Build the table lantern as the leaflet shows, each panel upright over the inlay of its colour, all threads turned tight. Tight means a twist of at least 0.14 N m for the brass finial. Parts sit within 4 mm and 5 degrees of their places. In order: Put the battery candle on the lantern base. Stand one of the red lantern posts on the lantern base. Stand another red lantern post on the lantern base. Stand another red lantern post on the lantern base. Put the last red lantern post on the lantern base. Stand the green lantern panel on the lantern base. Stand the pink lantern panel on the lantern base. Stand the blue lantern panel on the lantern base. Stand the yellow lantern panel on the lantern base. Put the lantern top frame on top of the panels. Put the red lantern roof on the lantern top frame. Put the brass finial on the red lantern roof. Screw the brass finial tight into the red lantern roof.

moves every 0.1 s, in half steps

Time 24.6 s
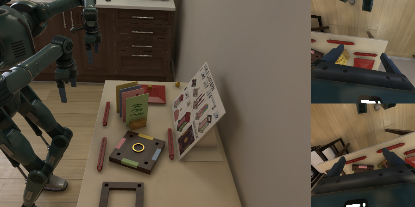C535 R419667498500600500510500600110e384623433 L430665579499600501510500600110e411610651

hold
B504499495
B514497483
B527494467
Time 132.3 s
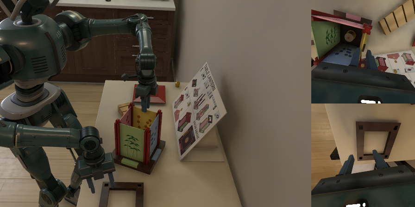C535 R464705409512599495597489522056e384634402 L498675490500600500537500593019e487613563

R493534502514540524500 L484484574
R495526503509530518500 L484514590
R497516503504520511500 L484534597
R497508500 L482538599e492510596
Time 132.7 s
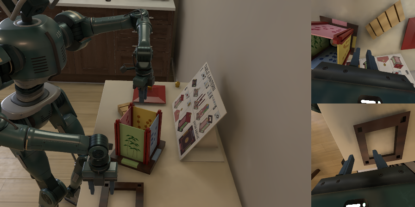C535 R464710410500600500600500501056e391637405 L494679510500600500537500593019e488614581

L484534600
R500500500500500500500 L487532590
L487532580
L492526555
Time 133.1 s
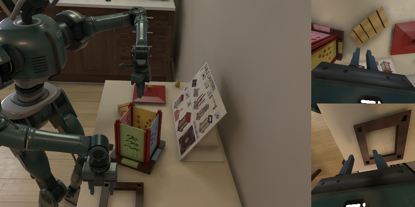C535 R463710410500600500600500501056e391637405 L491686528500600500537500593019e484617600

L496518530
L497508513
L499502504
hold
hold
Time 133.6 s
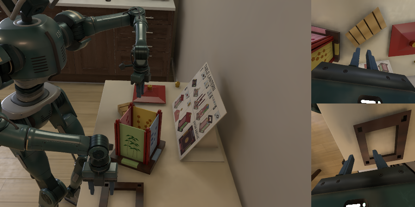C535 R463710410500600500600500501056e391637405 L491687531500600501537500593019e483618604

R500508500
R502520501
R503534503
R504542501500502500500
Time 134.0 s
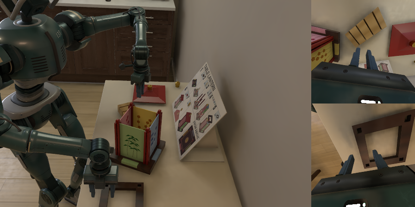C535 R464715410500600500600500501056e392639406 L491687531500600501537500593019e483618604

R503544500
R502540501
R502528501
R500516500
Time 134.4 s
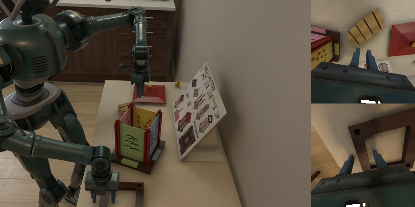C535 R464723410500600500600500500056e394643408 L491687531500600501537500593019e483618604

R500506500
hold
R500500500498500499460
R500500500500500500460
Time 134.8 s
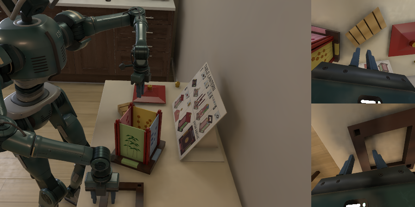C535 R464724410500600499600500500050e394644408 L491687531500600501537500593019e483618604

R500500500500500500460
R500500500500500500460
R500500500500500500464
hold
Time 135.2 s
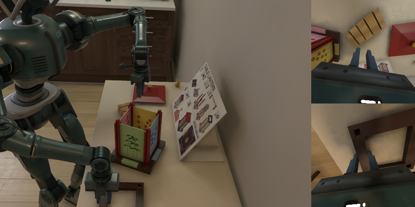C535 R464723410500600499600500500028e394644408 L491687531500600501537500593019e483618604

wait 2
R500488500
R500472500
R502448501501496498500e496468489
R502426504501488498500
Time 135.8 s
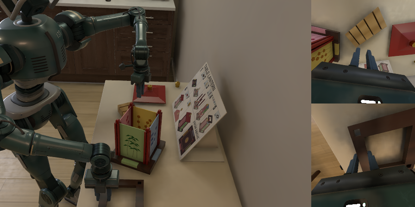C535 R464718410500600500600500501027e393640407 L491687531500600501537500593019e483618604

R502408507500478500500
R504398508500470500500
R507394511500464500500
R507394513500462500500
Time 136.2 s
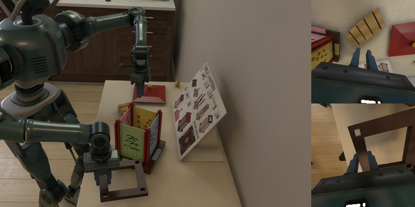C535 R465699411500600500598500519027e391630405 L491687531500600501537500593019e483618604

R507394513500462500500
R507394513500462500500
R511402522500462500500
R516412534500460500500
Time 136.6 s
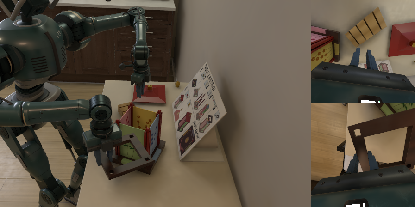C535 R467674415500600500587500550027e392621405 L491687531500600501537500593019e483618604

R528440558500460500500
R537468581500460500500
R543490593500460500500
R545496598501462498500
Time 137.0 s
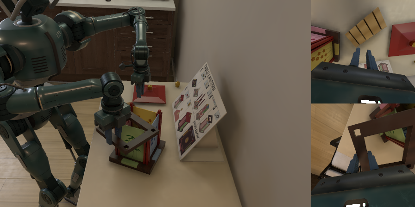C535 R474666431500600499568500574027e402617412 L491687531500600501537500593019e483618604

R543500596501464498500e558492549
R543502593501464498500
R539504585501468498500
R534508573500472500500
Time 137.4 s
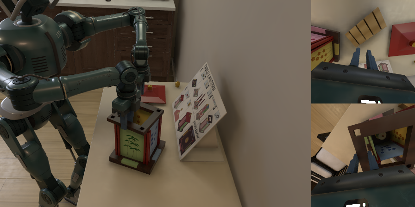C535 R483666451500600500546500589027e414617423 L491687531500600501537500593019e483618604

R522510549500480500500
R513510528501488498500
R506504512501494498500
R502500504
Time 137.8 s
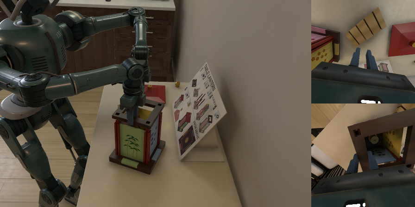C535 R487668458500600500537500593027e419618428 L491687531500600501537500593019e483618604

hold
hold
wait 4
R500500497503500500500
R499502494
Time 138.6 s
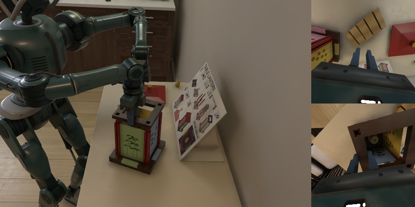C535 R487668458500600501536499593027e418618428 L491687531500600501537500593019e483618604

R501506493503502500500
R501506493
R501508496
R500508497
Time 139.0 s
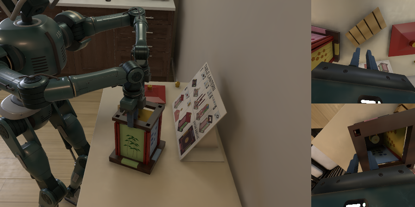C535 R487670457501600501537499593027e418619427 L491687531500600501537500593019e483618604

R500510500
R500510500
R499512502
R500510500
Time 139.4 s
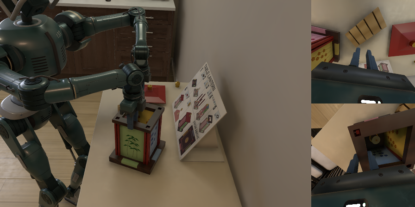C535 R487672457501600501537499593027e418620427 L491687531500600501537500593019e483618604

R500510500
R500508500
R499506502
R500506500
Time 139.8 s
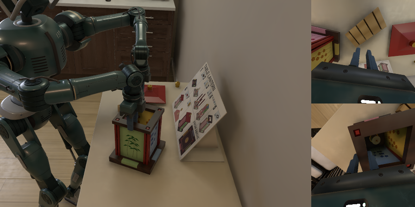C535 R487673457501600501537499593027e418621427 L491687531500600501537500593019e483618604

R500500500
hold
hold
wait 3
R500500500502500501517 L503502518500500497540
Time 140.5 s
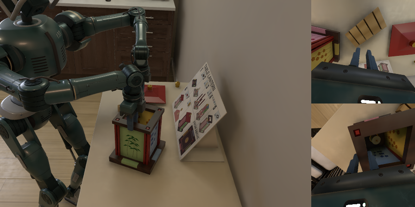C535 R487673457501600501537499593027e418621427 L491687531500600501537500593019e483618604

R500498500 L507504539498502496500
R499488502 L513510570496502492500
R499472502 L517516591495502491500
R496450499 L518520602494502488500
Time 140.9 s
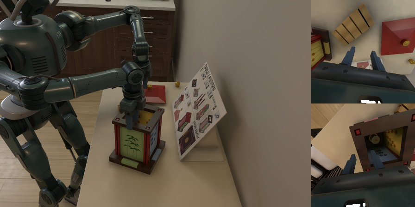C535 R487669457500600502537498593044e418619427 L494690547506600497538500592051e476621618

R488434496 L519522605494504488500
R465432490 L519518605496504489500
R439442487 L519514605496502489500
R415458481 L518510602496502486500
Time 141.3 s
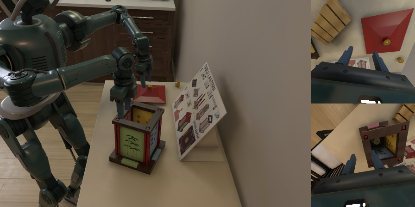C535 R477656455501600502537498593044e412613422 L498693570514599493540501592059e458627637

R405474478 L518510599497504487500
R399476475 L516518592496504489500
R402472478 L515526577498502490500e431520529
R411470480 L510524552498500493500e456518516
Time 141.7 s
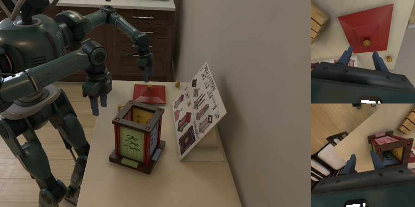C535 R456650450501600501537498593044e397611410 L502698587522597489542500591059e440631647

R421476483 L507518529498500496500e475510508
R443486488 L502510514e489502504
R465494492 L500502503501500498500e500496500
R485498496 Le500500500
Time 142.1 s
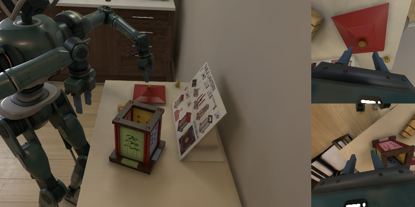C535 R445647448501600502537498593044e387610404 L502699590524597489543500590059e436632648

hold
R500500500
hold
hold
L501508498
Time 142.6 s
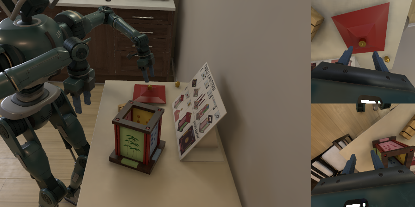C535 R445647448500600502537498593044e386610404 L502699590524597489542500591059e437632648

L503520497
L503536493
L505546491
L508544493
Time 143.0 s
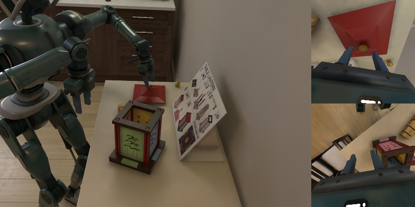C535 R445647448500600502537498593044e386610404 L503708588523597489542500591059e440631646

L509540495
L505528497
L504516498
L501508498
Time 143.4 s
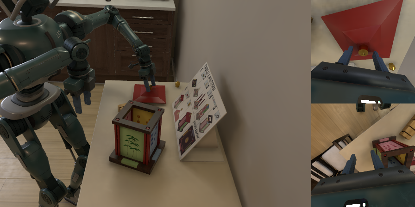C535 R445647448500600502537498593044e386610404 L504713588524597489542500591059e444630645

hold
hold
L500500500500500500460
L500500500500500500460
L500500500500500500460
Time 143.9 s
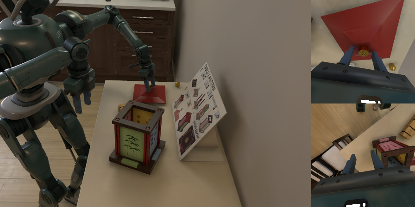C535 R445647448500600502537498593044e386610404 L504713588524597489542500591050e445630644

L500500500500500500460
L500500500500500500460
hold
hold
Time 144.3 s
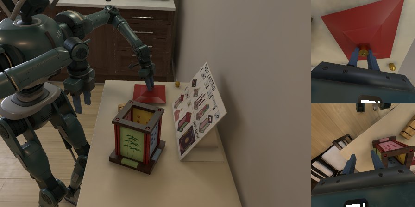C535 R445647448500600502537498593044e386610404 L504713588524597489542500591025e445630644

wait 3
L500488500
L500474500
L499452492500502500500
L499434479
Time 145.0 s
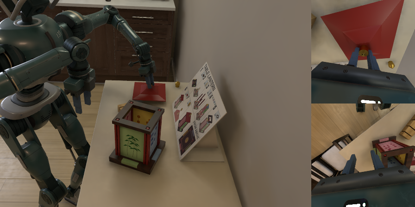C535 R445647448500600502537498593044e386610404 L504708587523597489543500590025e443630645

L497426456500504500500
L495426437500508500500
L493428423500510500500
L493432420500510500500
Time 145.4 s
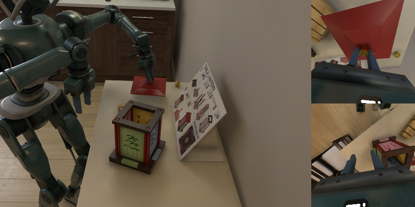C535 R445647448500600502537498593044e386610404 L503692575523597488547500588025e449629643

L492436417500510500500
L492438414499510502500
L492440411499510502500
L493442413498510499500e561464444
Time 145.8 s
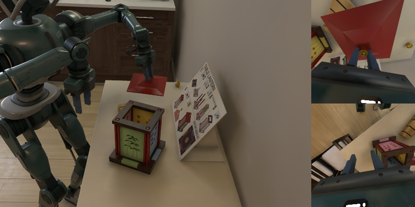C535 R445647448500600502537498593044e386610404 L501679556521597487554500584025e462624633

L492444411498512499500e556458443
L492442411498512499500
L493444410500510500500
L493444410500510500500
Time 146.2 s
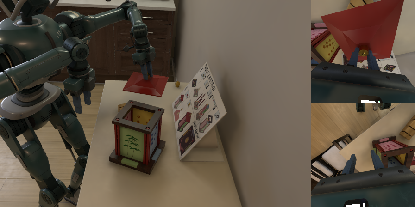C535 R445647448500600502537498593044e386610404 L500668540520597485560500580025e474615619

L491446408498512499500
L490448407498512499500
L491452406497512500500e528460417
L493460407497510500500e521462417
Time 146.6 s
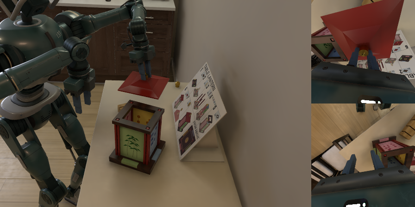C535 R445647448500600501537498593044e386610404 L498656517518597482567501574025e482607601

L492472414498510499500
L490482426500510497500
L493492448500506500500
L497498469500504500500
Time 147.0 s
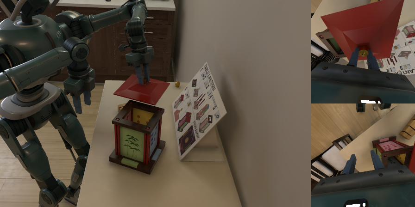C535 R445647448500600502537498593044e386610404 L496652501518597481571500570025e484603587

L498500486
hold
hold
hold
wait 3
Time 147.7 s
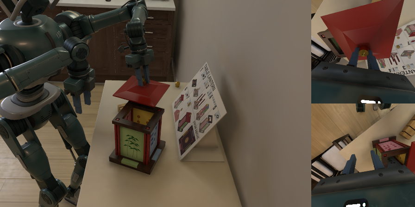C535 R445647448500600502537498593044e386610404 L496652499518597481572500569025e485603585

L498498486
L498502468
L495506442501498498500
L494508421
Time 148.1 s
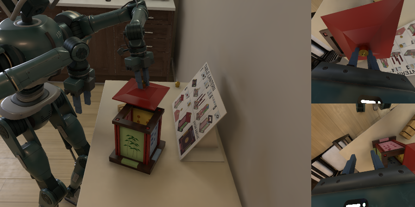C535 R445647448500600502537498593044e386610404 L496653493518597481572500570025e485603578

L492510411
L493510413498498499500
L494512428e491500428
L496516448e491500447
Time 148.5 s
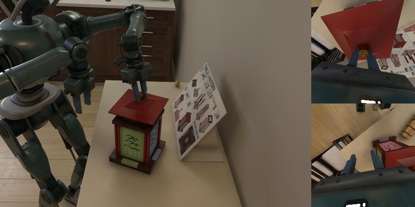C535 R445647448500600502537498593044e386610404 L494656475519596482571499571025e484603560

L498514473
L499512492
L500506500500500500500
hold
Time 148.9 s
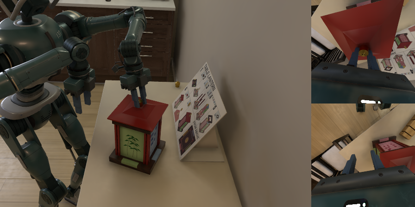C535 R445647448500600502537498593044e386610404 L494659471519596482571499571025e484604556

hold
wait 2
L499500502
L500504500
L498508499
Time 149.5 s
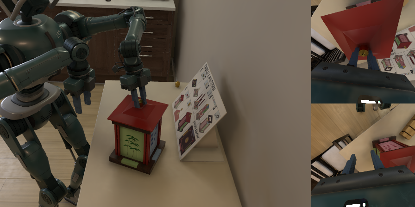C535 R445647448500600502537498593044e386610404 L494660471519596482571499571025e484604556

L498508499
L499508502
L499508502
L500510500
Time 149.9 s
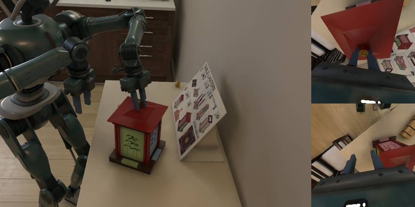C535 R445647448500600502537498593044e386610404 L494662471519596482571499571025e484605556

L498508499
L498506499
hold
L500498500
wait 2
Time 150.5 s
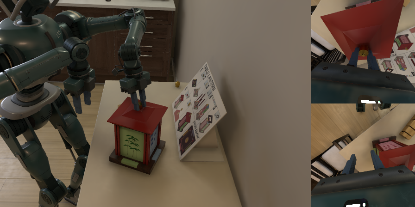C535 R445647448500600502537498593044e386610404 L494662471519596482571499571025e484605556

hold
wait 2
L500500500500500500517
hold
hold
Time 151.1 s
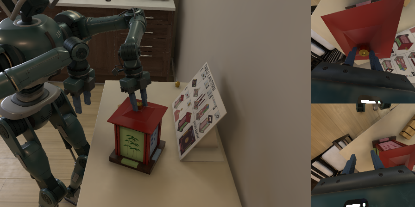C535 R445647448501600502537498593044e386610404 L494662471519596482571499571042e484605556

hold
L499494502
L496482505
L494466508500498500500
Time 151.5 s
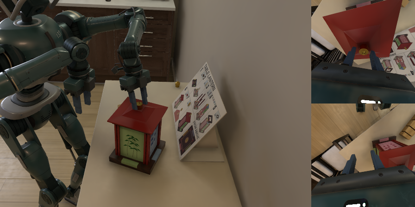C535 R445647448500600502537498593044e386610404 L493660472519596482571499571042e484605557

L492452517500494500500
L498456532497482503500
L510474552495466509500
L520492568493452512518
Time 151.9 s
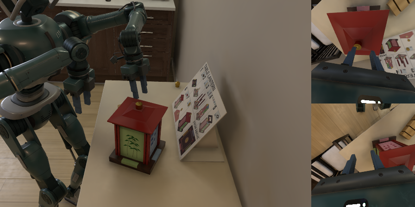C535 R445647448501600502537498593044e386610404 L494652480519597483557504582043e484601563

L527506575492444514500
L529514579492442514500
L529520579494442513500
L527522578494440513500e497506567
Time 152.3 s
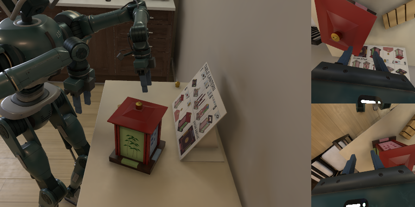C535 R445647448500600502537498593044e386610404 L500655497516597485516512598060e485603578

L528524577493440512500
L528524577494442511500
L527526578494442511500
L527528578494442511500
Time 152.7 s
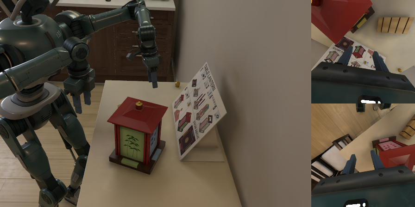C535 R445647448500600502537498593044e386610404 L505660512515598487476517596060e484606593

L527528578496440512500
L528528577496442512500
L528530577494440511500e481516556
L528530577495440509500
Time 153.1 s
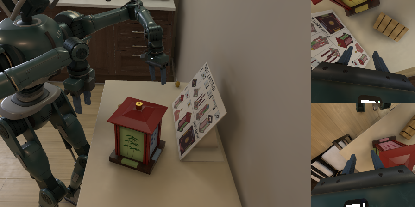C535 R445647448500600502537498593044e386610404 L512667531512599489431516571060e481610606

L527530578495442509500
L527532578497442510500
L529532579498440509500
L528530577498440509500
